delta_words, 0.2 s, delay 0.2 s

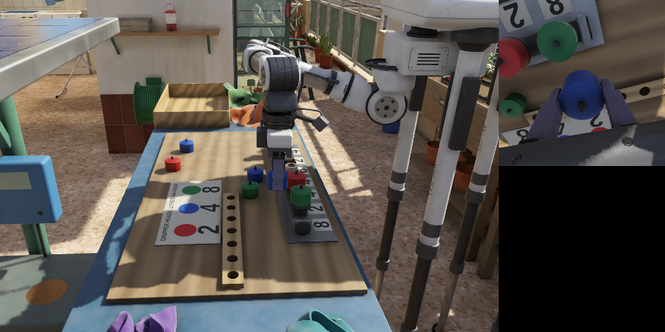R 59 403 800, 0 100 -1, -1 -1 -100, 45. Base. Camera 548, 0 42 91, 100 0 0

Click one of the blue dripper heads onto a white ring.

R right 27 up 6 away 95 tipaway 0 close 10 B500500500
